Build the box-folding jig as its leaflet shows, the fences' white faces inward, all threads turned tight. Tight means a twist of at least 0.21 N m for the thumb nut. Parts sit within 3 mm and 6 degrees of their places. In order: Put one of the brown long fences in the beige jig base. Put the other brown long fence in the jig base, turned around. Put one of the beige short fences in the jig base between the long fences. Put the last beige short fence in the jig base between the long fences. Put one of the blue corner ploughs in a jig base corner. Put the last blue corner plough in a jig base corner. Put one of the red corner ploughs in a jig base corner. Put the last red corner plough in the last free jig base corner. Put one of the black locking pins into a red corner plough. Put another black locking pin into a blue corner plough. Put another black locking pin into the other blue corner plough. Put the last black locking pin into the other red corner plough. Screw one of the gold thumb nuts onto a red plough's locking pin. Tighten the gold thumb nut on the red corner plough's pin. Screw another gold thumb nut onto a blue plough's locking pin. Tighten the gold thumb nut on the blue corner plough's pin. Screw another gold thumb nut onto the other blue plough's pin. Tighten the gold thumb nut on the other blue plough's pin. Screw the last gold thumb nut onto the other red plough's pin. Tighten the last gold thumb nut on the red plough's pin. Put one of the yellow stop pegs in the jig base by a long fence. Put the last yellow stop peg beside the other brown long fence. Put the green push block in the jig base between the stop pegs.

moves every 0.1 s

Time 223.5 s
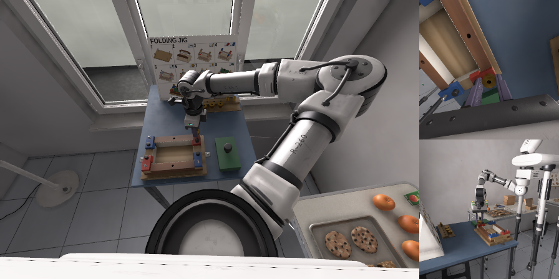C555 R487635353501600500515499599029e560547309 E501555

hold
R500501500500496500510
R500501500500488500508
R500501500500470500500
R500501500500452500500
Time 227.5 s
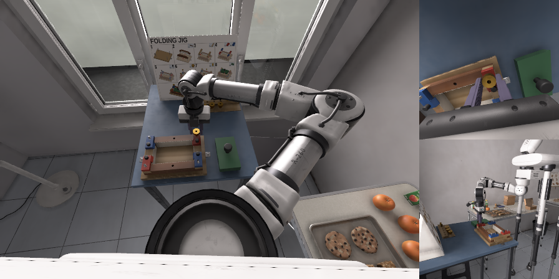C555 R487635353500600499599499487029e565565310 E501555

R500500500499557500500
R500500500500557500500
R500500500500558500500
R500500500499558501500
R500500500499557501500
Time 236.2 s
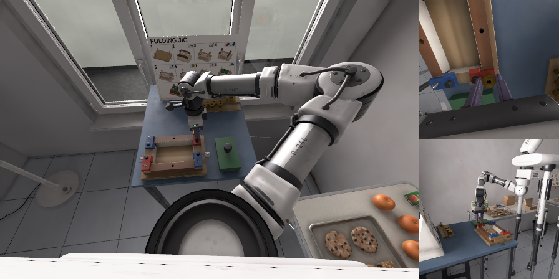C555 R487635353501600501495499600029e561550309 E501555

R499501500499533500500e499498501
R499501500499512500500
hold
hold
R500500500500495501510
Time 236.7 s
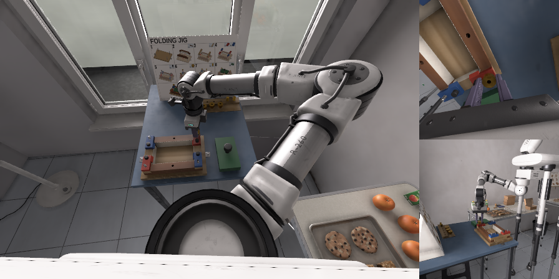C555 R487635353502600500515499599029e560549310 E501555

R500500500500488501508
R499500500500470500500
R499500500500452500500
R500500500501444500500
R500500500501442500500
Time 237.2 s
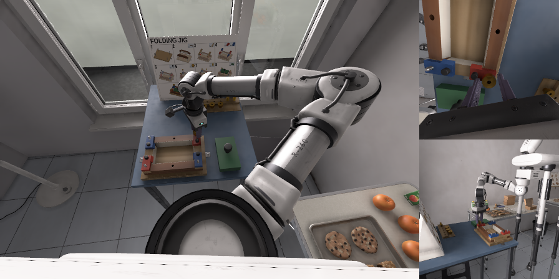C555 R487635353500600501443499582037e562552309 E501555

R500500500501442500500
R500500501501442500500
R500500500501442500500
R500500500501442500500
R500500500501442499500
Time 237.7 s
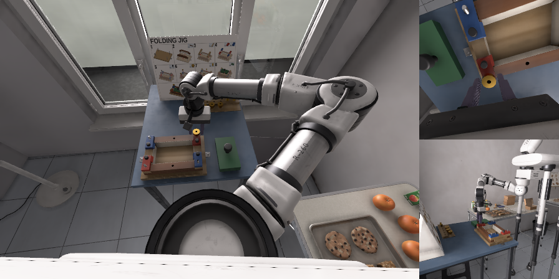C555 R487635353499600501401499487037e564556309 E501555

R500500500501442499500
R500500500501442500500
R500500500500443500500
R500500500500443500500
R500500500501442500500
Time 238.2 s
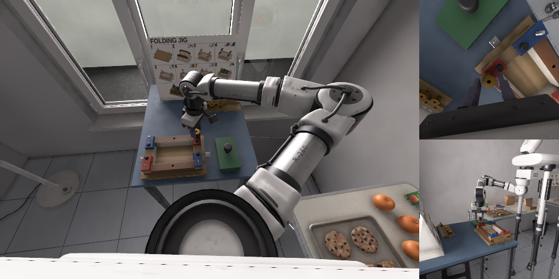C555 R487636353499600500466499406037e565560309 E501555

R500500500501442500500
R500500500501442500500
R500500500501442500500
R500500500501442499500
R500500500500443499500
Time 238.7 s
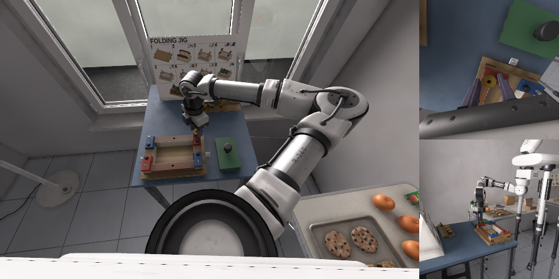C555 R487635353500600499568500427037e565563309 E501555

R500500500500443500500
R500500500501442500500
R501500500501442500500e501507500
R500500500501442499500
R500500500501442499500
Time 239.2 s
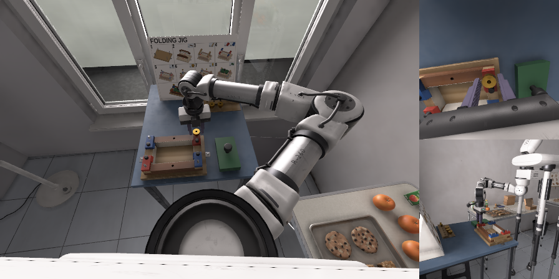C555 R487635353501600499596499526037e565565310 E501555

R500500500500442500500
R500500500500446500500
R500500500500467500500
R500500500500488500500
hold
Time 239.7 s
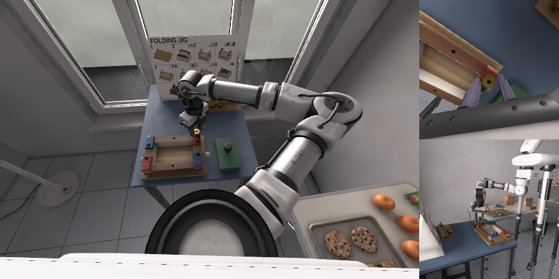C555 R487635353501600499562500578037e565566310 E501555

hold
R500501500500508500477
R500500500500517500500
R500500500500531500500
R500500500500545500500
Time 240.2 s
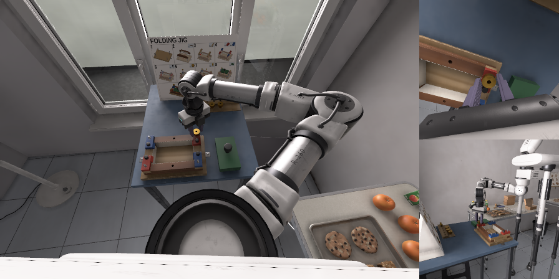C555 R487635353501600499586500552029e565566310 E501555

R500500500499552500500
R500500500499553500500e500500500
R500500500499553500500
R500500500499553501500
R500500500500554501500
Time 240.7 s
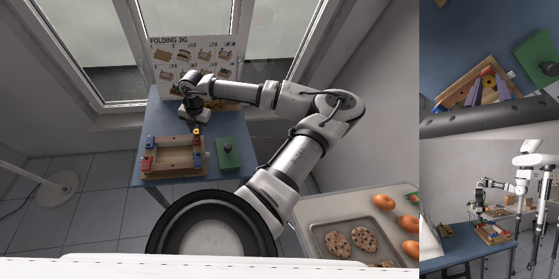C555 R487635353500600498590499456029e565564310 E501555

R500500500500554500500
R499500500499553500500
R499500500499553501500
R499500500499553501500e502498498
R500500500500553500500
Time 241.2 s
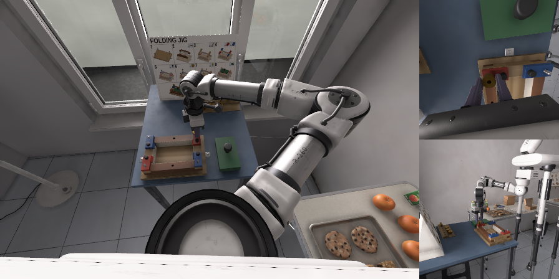C555 R487635353499600499510500401029e565562309 E501555

R499500500499553500500
R499500500499553500500
R499500500499553500500
R499500500499554500500e500497500
R499500500499554501500
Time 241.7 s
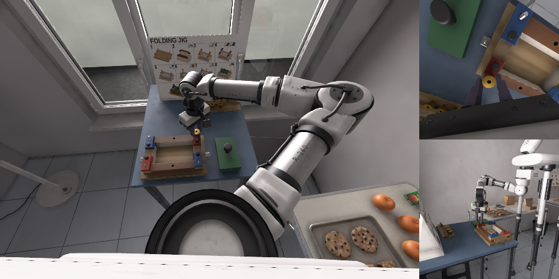C555 R487636353499600501421500438029e564559309 E501555

R500500500499553501500
R500500500499553500500
R500501500499553500500
R499501500500553500500
R499501500500553501500
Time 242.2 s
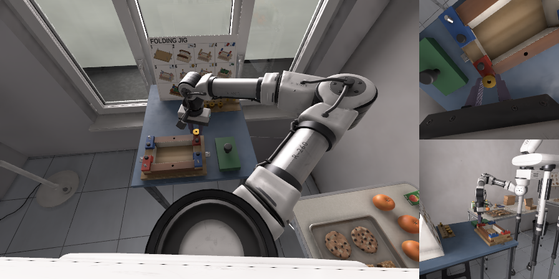C555 R487636353501600501405500533027e563555309 E501555

R500501500499554501500
R500501500499552501500e497496501
R500500500501482500500
R500500500501460500500
hold
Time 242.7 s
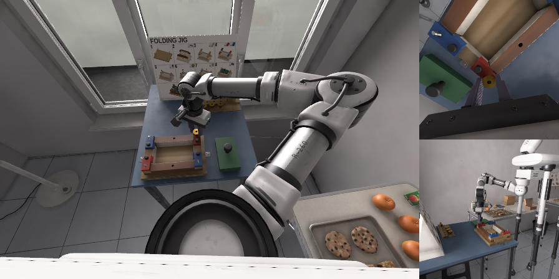C555 R487636353501600501411500545028e563554309 E501555

hold
hold
R500500500500500500514
hold
hold
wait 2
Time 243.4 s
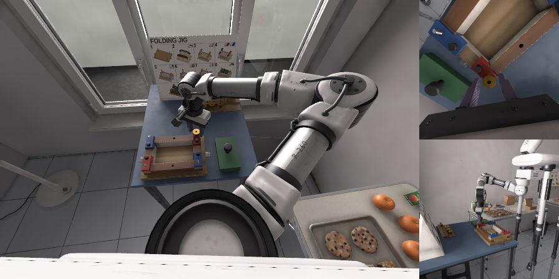C555 R487636353501600501411500545041e563555309 E501555

hold
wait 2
R500490503501496500506
R501480508501490500500
R502481516500478500500
R503488524500467500500
